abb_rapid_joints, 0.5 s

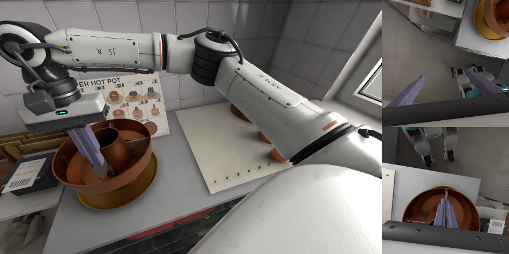R joints 103 12 -89 76 -72 97 87, 467 -16 1062, -10 4 -99, 36 93 0, 2. L joints -12 125 34 121 -52 87 -136, 331 290 1129, 0 0 -100, 0 -100 0, 128. Torso joints 388. Base. Head -40 40. Camera 136 -54 1367, 59 -49 -64, -64 -77 0
T_ROB_R: MoveAbsJ [102.9,12.2,-89.2,76.4,-72.3,96.9,86.5], vmax, fine, tool0;
T_ROB_R: g_MoveTo 1.8;
T_ROB_L: MoveAbsJ [-12.1,125.0,34.0,121.1,-51.5,86.8,-135.7], vmax, fine, tool0;
T_ROB_L: g_MoveTo 128.0;
Set_torso [388.4];
Set_base [0.0,0.0,0.0];
Set_head [-39.5,39.9];

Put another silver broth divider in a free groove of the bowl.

T_ROB_R: MoveAbsJ [98.9,13.0,-91.5,79.0,-75.4,92.6,87.0], vmax, fine, tool0;
T_ROB_R: g_MoveTo 0.0;
